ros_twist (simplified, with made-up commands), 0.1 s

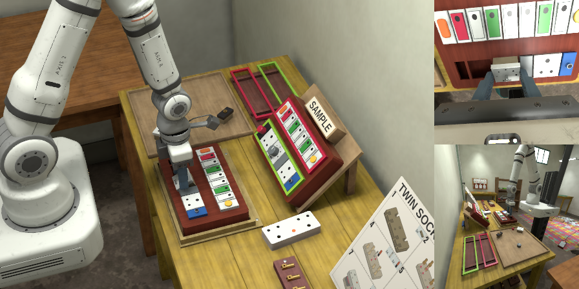R 376 64 70, 0 0 -100, 1 -100 0, 46. Base. Camera 177 -1162 1225, 18 74 -65, 96 -28 -6

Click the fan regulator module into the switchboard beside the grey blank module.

twist: {linear: {x: 0.000, y: 0.000, z: 0.000}, angular: {x: 0.00, y: 0.00, z: 0.00}}
gripper: {position: 0.039}
cmd_vel: {linear: {x: 0.000, y: 0.000}, angular: {z: 0.00}}
